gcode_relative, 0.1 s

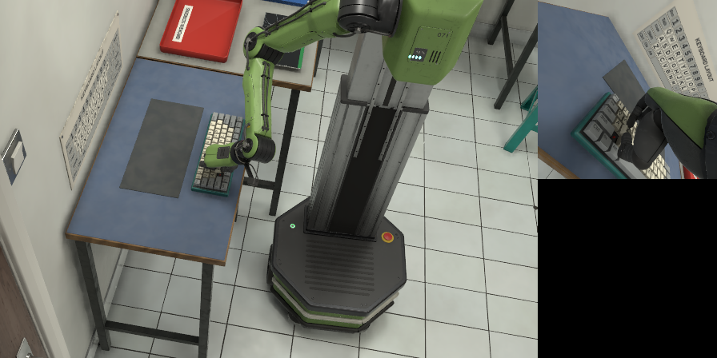R 164 -464 44, -39 -1 -92, -2 -100 2, 4, tips 18 33 106, 18 59 109, 6 45 63, -10 43 56. Base. Camera 1327 -382 1517, -61 3 -79, -8 99 10

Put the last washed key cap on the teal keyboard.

G91 G1 X0.0 Y0.8 Z-1.0 A0.2 B-0.1 C-0.5 S0.3
